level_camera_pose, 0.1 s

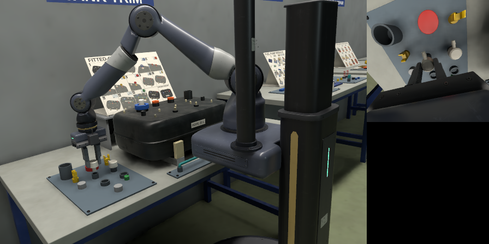R -351 385 950, 0 100 0, 74 0 67, 30. Base. Camera 447, -2 26 96, 100 7 0
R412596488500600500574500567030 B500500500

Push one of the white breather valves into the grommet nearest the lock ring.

R413584489500600500574500567001
